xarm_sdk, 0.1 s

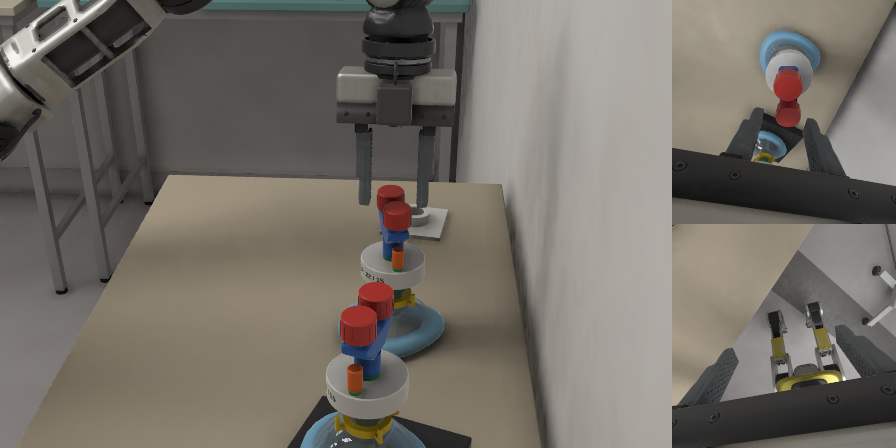R 341 19 274, 0 0 -100, 0 -100 0, 110. L 490 454 188, 12 -15 -98, 78 62 0, 46. Base. Camera 1017 -137 604, -62 60 -50, 70 71 -1
right.set_servo_cartesian([341.3, 19.0, 274.5, -180.0, 0.0, 0.0])
right.set_gripper_position(850)
left.set_servo_cartesian([489.9, 453.6, 188.1, -179.9, 11.2, 128.6])
left.set_gripper_position(353)
base.move(0.0, 0.0, 0.0)

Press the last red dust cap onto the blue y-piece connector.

right.set_servo_cartesian([341.1, 18.8, 274.5, -179.9, 0.0, 0.0])
left.set_servo_cartesian([466.8, 423.1, 213.2, -180.1, 7.2, 128.6])
left.set_gripper_position(477)
base.move(-0.1, -0.1, 0.0)
